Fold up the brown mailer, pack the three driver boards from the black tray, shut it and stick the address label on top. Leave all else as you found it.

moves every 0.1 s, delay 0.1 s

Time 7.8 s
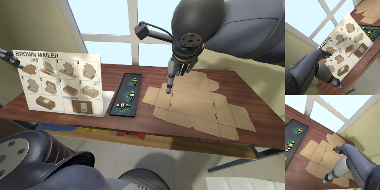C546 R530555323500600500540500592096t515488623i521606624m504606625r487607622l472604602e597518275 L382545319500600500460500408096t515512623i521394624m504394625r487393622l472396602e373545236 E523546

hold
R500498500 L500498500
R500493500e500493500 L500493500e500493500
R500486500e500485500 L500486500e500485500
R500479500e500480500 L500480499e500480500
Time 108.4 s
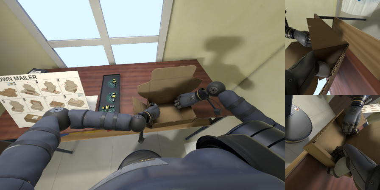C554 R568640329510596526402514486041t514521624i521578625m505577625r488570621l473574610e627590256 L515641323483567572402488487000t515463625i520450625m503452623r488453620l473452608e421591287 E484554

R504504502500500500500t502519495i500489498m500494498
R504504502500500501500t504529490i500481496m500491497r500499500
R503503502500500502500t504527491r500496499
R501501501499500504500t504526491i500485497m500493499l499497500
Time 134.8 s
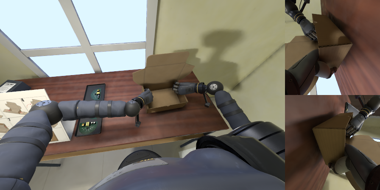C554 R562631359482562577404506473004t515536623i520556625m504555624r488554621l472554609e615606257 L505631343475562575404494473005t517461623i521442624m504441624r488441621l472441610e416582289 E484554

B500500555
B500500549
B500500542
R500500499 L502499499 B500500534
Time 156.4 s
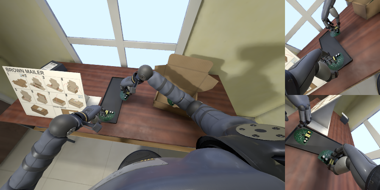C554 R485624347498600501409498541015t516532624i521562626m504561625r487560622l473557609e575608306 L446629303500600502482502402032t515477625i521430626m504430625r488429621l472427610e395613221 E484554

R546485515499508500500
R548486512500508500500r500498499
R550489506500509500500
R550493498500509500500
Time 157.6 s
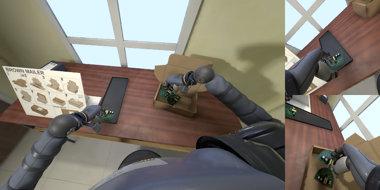C554 R548617339498600502431498572015t516531625i521561626m504561625r487560621l473557609e624592268 L446629303500600502482502402032t515477625i521430626m504430625r488429621l472427610e394613221 E484554

R545506481499508499500
R538516483500506499500
R528526485500504499500
R517534489499503499500
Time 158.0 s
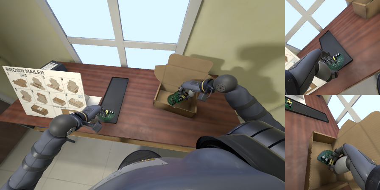C554 R566622332498600502439497579015t516531625i521561626m504561625r487560621l473557609e624596246 L446629303500600502482502402032t515477625i521430626m504430625r488429621l472427610e394613221 E484554

R508536492
R505532493
R504526493
R503519495
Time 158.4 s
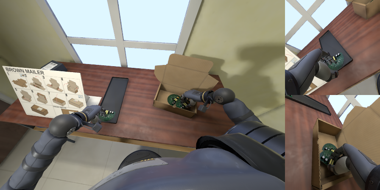C554 R570636328499600501440499580015t516531625i521561626m504561625r487560621l473557609e620599238 L446629303500600502482502402032t515477625i521430626m504430625r488429621l472427610e395613221 E484554

R502512497t499513496i500491497m500498499r500498499
R501506499t500504499i500497499m500499500r500499500
R500502500t500499500i500501500m500501500r500501500l500501500
Rt500498500i500502500m500502500r500502500l500503500
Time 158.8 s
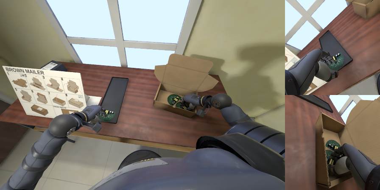C554 R571640327499600501440499580016t515530625i521561626m504562625r487561622l473557609e619599236 L446629303500600502482502402032t515477625i521430626m504430625r488429621l472427610e395613221 E484554

Rt500498500i500504500m500504500r500503500l500504500
Rt500497500i500504500m500505500r500504500l500505500
Rt500494500i500508500m500506500r500508500l500510500
Rm500505500l500509500
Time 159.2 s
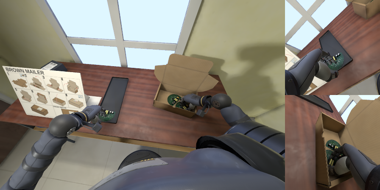C554 R571640327499600501440499580024t515527625i521566626m504566625r487565621l473563609e619599236 L446629303500600502482502402032t515477625i521430626m504430625r488429621l472427610e395613221 E484554

Rt500497499i500503499l500508500
hold
hold
Rt500500501
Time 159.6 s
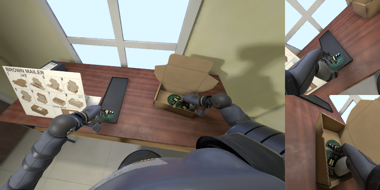C554 R571640327499600501440499580032t515523624i521570625m504570625r487571622l473572609e619599236 L446629303500600502482502402032t515477625i521430626m504430625r488429621l472427610e395613221 E484554

R500499500
Rt500501500
hold
hold
R499494500 L500499516t500506500i500494500m500494500r500494500l500494500
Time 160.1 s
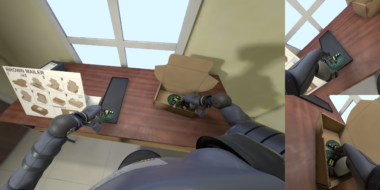C554 R571640327499600501440499580031t515524624i521570625m504570625r487571622l473572609e619599236 L446629303500600502482502402032t515477625i521430626m504430625r488429621l472427610e395613221 E484554

R499486501 L500498532
R497473504 L501497538500501500500m500495500
R494462506 L501497535
R492455506 L500498521
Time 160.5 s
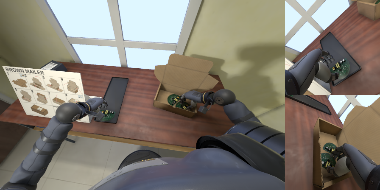C554 R569629328499600501440498580031t515524624i521570625m504570625r487571622l473572609e622597241 L446628318500600502481502402044t515482625i521424626m504424625r488423621l472422610e398614234 E484554

R491457505 L500499507
R494473502
R499491500
hold
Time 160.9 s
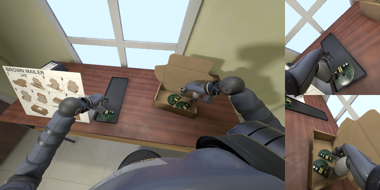C554 R567617330499600501440499580031t515524624i521570625m504570625r487571622l473572609e625594248 L446627320500600502481502402044t515482625i521424626m504424625r488423621l472422610e399614236 E484554

hold
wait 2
R499500500
R499500501 L499500499
hold
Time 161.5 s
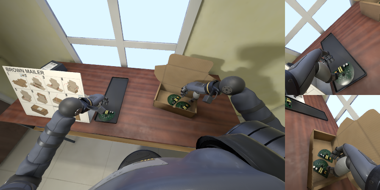C554 R567617330499600501440499580031t515524624i521570625m504570625r487571622l473572609e625594248 L446627320500600502481502402044t515482625i521424626m504424625r488423621l472422610e399614236 E484554

hold
hold
L499515499500497500500t500499500i500502500m500502500r500502500l500501500
L499528498500493500500t500496500i500505500m500504500r500504500l500502500
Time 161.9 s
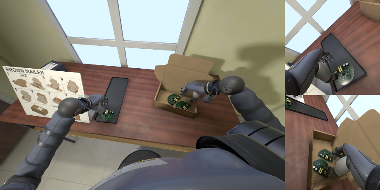C554 R567617330499600501440499580031t515524624i521570625m504570625r487571622l473572609e625594249 L446630319500600502483502402043t515482625i521424626m504424625r488424621l472422610e399615234 E484554

L499527499t500494499i500503499m500501499l500504500
L500520500t500496500i500504500m500503500r500503500l500501500
L500514500t500496500i500505500m500505500r500505500l500503500
L500508500t500497500m500504500l500503500
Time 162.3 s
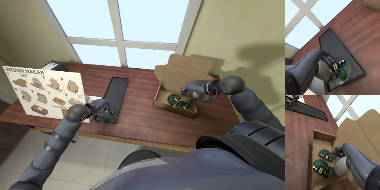C554 R567617330499600501440499580031t515524624i521570625m504570625r487571622l473572609e625594249 L445639319500600502487502401033t516477624i521430626m504428625r488429621l473425610e401617230 E484554

Lt499496500i500506500m500505500r500505500
L500501499t499496500i500505500m500505500r500505500l500504500
L500501500t500496500i500505500r500505500l500504500
Lt500496500i500501500m500505500r500505500l500505500
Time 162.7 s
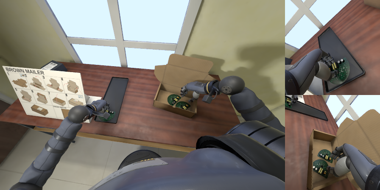C554 R567617330499600501440499580031t515524624i521570625m504570625r487571622l473572609e625594249 L445640319500600502487502401023t515473624i521435626m504434625r488435621l473430610e401617229 E484554

Lt500495500m500505500r500505500l500505500
Lt500495500m501500500r500505500l500506500
L500502499t500495500m500499500r500505500l500506499
L500501499t500494500r500505500l500506499
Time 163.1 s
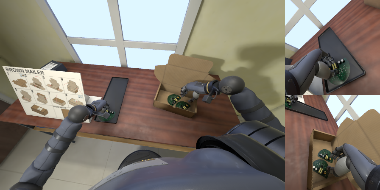C554 R567617330499600501440499580031t515524624i521570625m504570625r487571622l473572609e625594249 L445640319500600502487502401019t515469625i521435626m504435626r488441622l473437609e401617229 E484554

L500498500t500498500i500502500m500501500r500501500l500504500
L500492500t501493498i500505499m500503499r500501499l500501500
L500481500t501487495i500509497m500505498
L500471500t501482493i500510497m500505498r500501499
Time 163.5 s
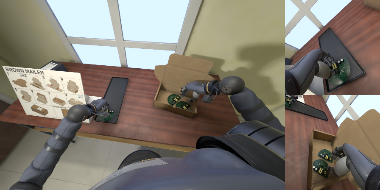C554 R567617330499600501440499580031t515524624i521570625m504570625r487571622l473572609e625594248 L446636319500600502487502401016t516467625i521437626m504436625r487442622l473440609e401617231 E484554

L500466500r500502499
L500466500i500510497m500505498l500501500
L500467500i499511497
L500469500t500484495
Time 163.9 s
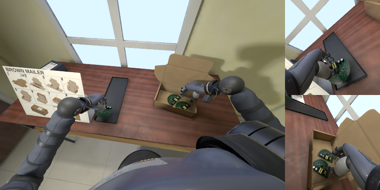C554 R567617330499600501440499580031t515524624i521570625m504570625r487571622l473572609e625594249 L446622319500600502487502401015t516466624i521436626m504436625r487442621l473441609e399614239 E484554

L500481500
L500493500
hold
hold
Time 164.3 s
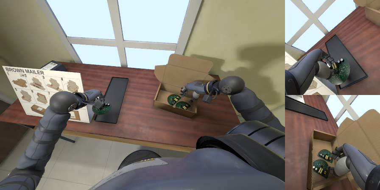C554 R567617330499600501440499580031t515524624i521570625m504570625r487571622l473572609e625594249 L445617319500600502487502401015t515467624i520437626m504437625r487442621l473441609e399613242 E484554

hold
B499500494
B498500483
B496500469
R502500499 L502500500 B494500456
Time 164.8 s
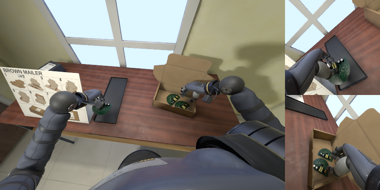C554 R567617330499600501440499580031t515524624i521570625m504570625r487571622l473572609e626594246 L446617319500600502487502401015t515467624i520437626m504437625r487442621l473441609e400613243 E484554

B493500446
B492500438
R500500499 B491501432
R500500499 L500499500 B490501427
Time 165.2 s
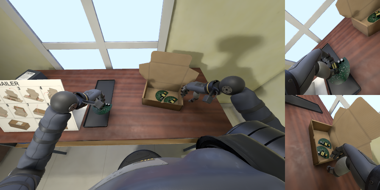C554 R567617330499600501440499580031t515524624i521570625m504570625r487571622l473572609e626594244 L446617319500600502487502401015t515467624i520437626m504437625r487442621l473441609e400613245 E484554

L501499500 B490501424
B490501424
B491501427
B491501432
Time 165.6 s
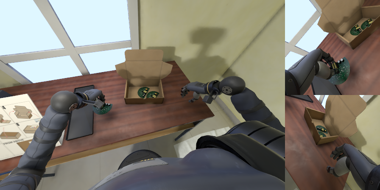C554 R567617330499600501440499580031t515524624i521570625m504570625r487571622l473572609e626594244 L446617319500600502487502401015t515467624i520437626m504437625r487442621l473441609e400613245 E484554

B492501438
Lt499483494i500511496 B493500447
B494500457
L498500500 B495500468
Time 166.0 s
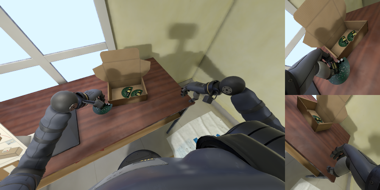C554 R567617330499600501440498580031t515524624i521570625m504570625r487571622l473572609e625594246 L446617319500600502487502401015t515467624i521437625m504437625r487442621l473441609e400613244 E484554

B497500480
R498499501
L499500500
R499500501
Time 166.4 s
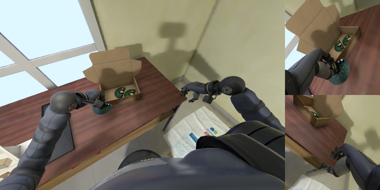C554 R567617330499600501440498580031t515524624i521570625m504570625r487571622l473572609e625594249 L446617319500600502487502401015t515467624i521437625m504437625r487442621l473441609e399613242 E484554

hold
hold
R485492512498503506500 L505500517500508500500
R470485525495505511500 L510501535500515500500
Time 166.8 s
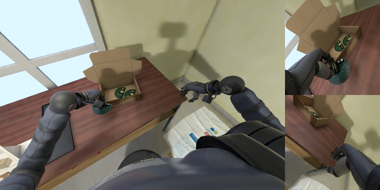C554 R566617331498600501441498581032t515524624i521570625m504570625r487571622l473572609e625594253 L446617320500600502486502401015t515467624i521437625m504437625r487442621l473441609e400612245 E484554

R465483532494506513500 L511502543500517500500
R466484532494507513500 L512503543500518500500
R466482529494507514500e490499543 L512502539500518500500
R465481528495507514500e482507540 L511504535501518500500
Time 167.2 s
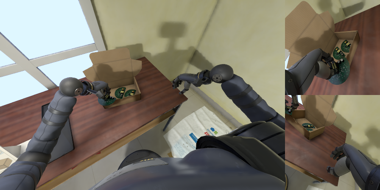C554 R550609343479598493450496586032t515524624i521570625m504570625r487571622l473572609e624590273 L451618338500600501460501408015t515467624i521437625m504437625r487442621l473441609e403608258 E484554

R464483529495507514500e476513538 L507514528501514499500
R464484530495507514500e472516535 L503525518500509499500
R464483529495506514500e468517533 L499532507
R464483528495506514500 L497534498501501500500
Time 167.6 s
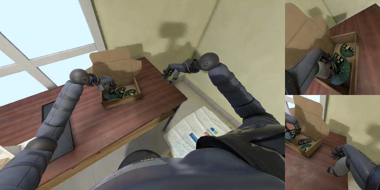C554 R534602356459590488460494591032t515524624i521570625m504570625r487571622l473572609e612596289 L454625348501600501444501417015t515467624i521437625m504437625r487442621l473441609e406607262 E484554

R465483528494507514500 L496531495
R466484530495507513500 L496526495
R469485534495507513500 L496519497
R472486537495507514500 L498513499t500487496i500508498m501503499
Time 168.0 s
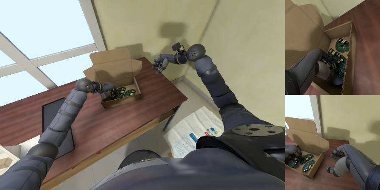C554 R519594369441579485470495595032t515524624i521570625m504570625r487571622l473572609e597600302 L452638347501600501444502417015t515467624i521437625m504437625r487442621l473441609e406611257 E484554

R476487539495507514500 L499506499t500496499i500503499m500501500r500501500
R481489538495507513500 Lt500501500i500499500m500499500r500499500l500499500
R489494524497505508500 Lt500502500i500498500m500498500r500498500l500497500
R497498509 L500500500t500503500i500497500m500497500r500496500l500496500
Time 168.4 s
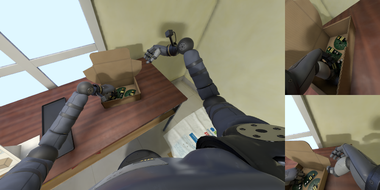C554 R508588385425565485479498598032t515524624i521570625m504570625r487571622l473572609e585600310 L452640347501600502444502417018t515468624i521436625m504435625r487441621l473440609e406611256 E484554

Lt500504500i500496500m500496500r500495500l500495500
Lt500509500i500494500m500495500r500490500l500491500
R500500500500500500500 Lt500510500i500497500m500497500l500491500
Lt500508500
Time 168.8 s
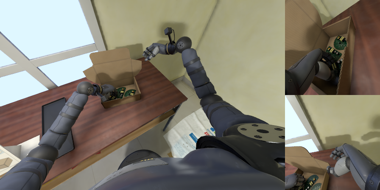C554 R508588386424564486480498598032t515524624i521570625m504570625r487571622l473572609e585600310 L452640347501600501444502417029t515474624i521430625m504430625r487433621l473432609e406611256 E484554

L500500500t500505500
R500500499
L501500500
Lt501500500
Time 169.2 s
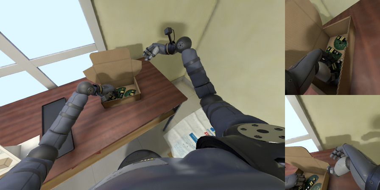C554 R508588386424564486480498598032t515524624i521570625m504570625r487571622l473572609e585600310 L452640347501600501444502417036t515481624i521430625m504430625r487430621l473428609e406611256 E484554

L501500500t501499500
Lt501498500
Lt501497500
hold
L500496500500499499500t500497500
L500488501500497497500
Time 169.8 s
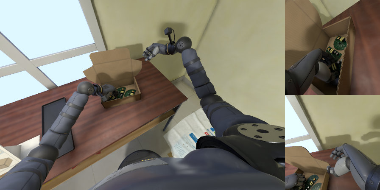C554 R508588386424564486480498598032t515524624i521570625m504570625r487571622l473572609e585600310 L452640347502600501445502417033t516478624i521430625m504430625r487430621l473428609e407611256 E484554

L503477501499493493500
L508464502498489489500
L508458502498488487500
L502459501498487486500
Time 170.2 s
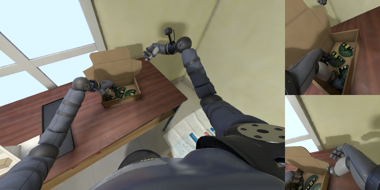C554 R508588386424564486480498598032t515524624i521570625m504570625r487571622l473572609e585600310 L455626347516599501458508410032t515476624i521430625m504430625r487430621l473428609e407611258 E484554

L490465500498487486500
L475470498498487486500
L464473496498487486500
L459475495498487486500
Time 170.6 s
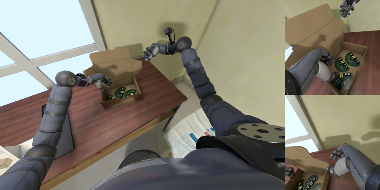C554 R508588386424564486480498598032t515524624i521570625m504570625r487571622l473572609e585600310 L446612347536593503479512403032t515476624i521430625m504430625r487430621l473428609e404610256 E484554

L457476495498487486500
L456477495498487486500
L456477495498487486500
L457477495498487486500e491497492
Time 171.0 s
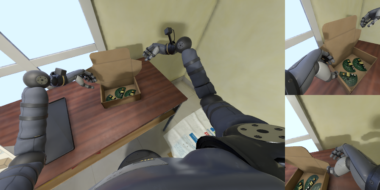C554 R508588386424564486480498598032t515524624i521570625m504570625r487571622l473572609e585600310 L428601345554583510501511401032t515476624i521430625m504430625r487430621l473428609e398608250 E484554

L461478501498487486500
L466481510498487487500
L473483522498487487500
L480485533498487486500
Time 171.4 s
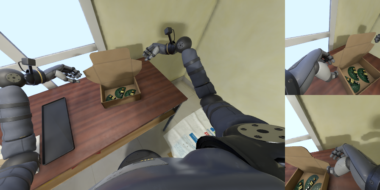C554 R508588386424564486480498598032t515524624i521570625m504570625r487571622l473572609e585600310 L413591350568571520523506403032t515476624i521430625m504430625r487430621l473428609e396606252 E484554

L488489530499490489500
L496495515
hold
hold
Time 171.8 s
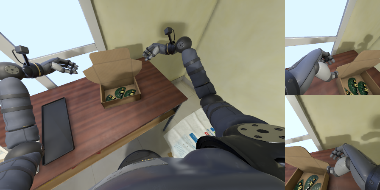C554 R508588386424564486480498598032t515524624i521570625m504570625r487571622l473572609e585600309 L410588358573564525531502405032t515476624i521430625m504430625r487430621l473428609e398604257 E484554

hold
Re506495501
Re518486502 L500500501
Re525479503
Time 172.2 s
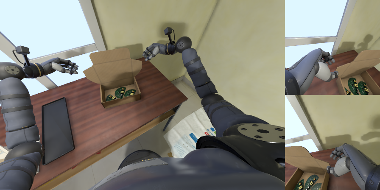C554 R508588386425564486480498598032t515524624i521570625m504570625r487571622l473572609e588597310 L410588358572564525532502405032t515476624i521430625m504430625r487430621l473428609e398604257 E484554

Re525476503
Re523475503
Re520475503
Re518474503
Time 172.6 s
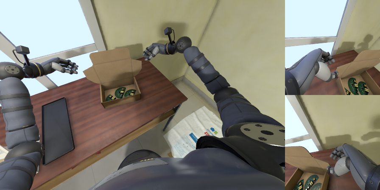C554 R508588386425564486480498598032t515524624i521570625m504570625r487571622l473572609e598587311 L410588358572564525532502405032t515476624i521430625m504430625r487430621l473428609e398604258 E484554

Re516474503
Re513475503
Re511475503
Re508480502
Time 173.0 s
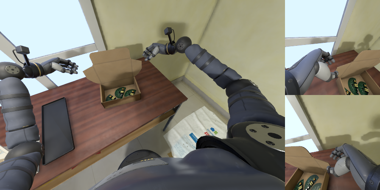C554 R508588386424564486480498598032t515524624i521570625m504570625r487571622l473572609e604575313 L410588358572564525532502405032t515476624i521430625m504430625r487430621l473428609e398604258 E484554

hold
hold
hold
R486509498i500501500r500496500l500496500 L514510504500499500500i500501500r500503500l500503500
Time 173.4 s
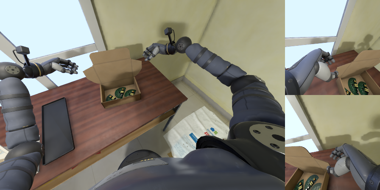C554 R508588386424564486480498598032t515524624i521570625m504570625r487571622l473572609e605573313 L410588358572564525532502405032t515476624i521430625m504430625r487430621l473428609e398604257 E484554

R473518495t500506499i500498500m500498500r500495500l500495500 L527518509t500494499i500503499m500502499r500506500l500506500
R471519495t500503500m500497500r500497500l500498500 L528518510t500497500i500503500m500503500r500502500l500503500
R478514496t500504500i500496500m500495500r500495500l500495500e489505506 L521513508t500497500i500504500m500505500r500505500l500505500
R488507497t500502500i500496500m500495500r500495500 L512507504t500498501r500505500l500504500
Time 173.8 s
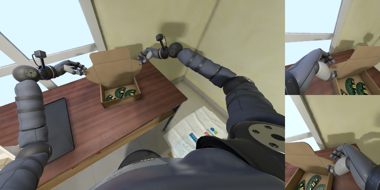C554 R497595384424564486480498598025t515527624i521568625m504567625r487565622l473568609e600577315 L421595361572564526532502405025t515473624i521433625m504433625r487434621l473433609e403608258 E484554

R496501498t500503500i500496500m500495500r500495500l500495500 L505502501t500497500i500504500m500505500l500504500
R499500499t500503500i500496500m500495500r500495500l500495500 Lt499496500i500504500m500505500r500505500l500504500
R498501500t500503500i500496500m500495500r500495500l500495500 L501500500t499495500i500504500m500505500r500505500l500504500
R498501500t500503500i500496500m500495500r500495500l500495500 L501501500i500505500m500505500r500505500l500504500
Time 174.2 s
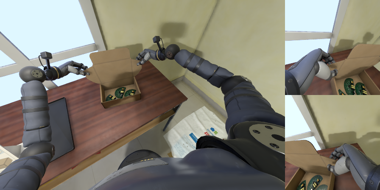C554 R496596384424564486480498598016t516531624i521563625m504561625r487559622l473561609e599577316 L422596362572564526532502405015t515468624i521438625m504439625r487441622l473439609e404608258 E484554

R499501499500501500500t499503500i500496500m500495500r500495500l500495500 L502501500500498500500t500496500i500504500m500505500r501505500l500504500
R500501496501507500500t499504500i500496500m500495500r500495500l500495500 L503501497501492500500t500495500i500505500m500505500r501505500l500504500
R501501492502514501500t500504500i500496500m500495500r500495500l500495500 L504500493502485500500t500495500i500505500m500505500r500505500l500504500
R501501489503517501500t500504500i500495500m500495500r500499500 L505500490503482500500t500495500i500505500m500505500l500504500
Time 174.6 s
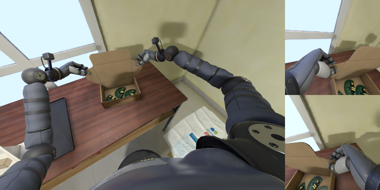C554 R496596383423564495491497600006t515535624i521558625m504554626r487553622l473554609e600578314 L423596361568564535544503410004t515464625i521444625m504446625r488446622l473444609e406612255 E484554

R500500490503518502500t500504500i500495500m500496500 L505501491503482500500t500500499i500505500m500504500r500500499l500503500
R498501491502518503500t500499500i500495500 L506501493503481500500t501492498i500503499m500501499r501503499l500504500
R497502491502518503500t501504499i500499500m500498499r501497499l500497500 L507502494503481499500t502483494i500506497m501503498r501504498
R497502491502518502500t502513496i499496498m500496498r501496498 L508502494503482499500t504476490i499508495m501505496
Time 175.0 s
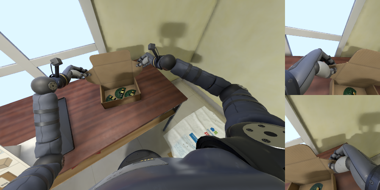C554 R496597380423561519518493598002t514535624i521553625m504552626r487555623l473552610e599587311 L424596358555561556567507426000t514462624i521449625m504447626r487445623l473448609e415619249 E484554

R496502491501518502500t503521492i499492496m501494496r501495498e483520498 L508502494502481499500t504478491r501507497e527513494
R495502491501518503500t503523491i499491496m501492496e480520499 L509503494502481498500i499510496m500507497r501506497l500501500e518509494
R495503491501518504500r501495498l501498499e476522498 L509503495503481498500m500508497e509505494
R494503491501518505500m500491496e473522498 L509504496503482497500e507503496
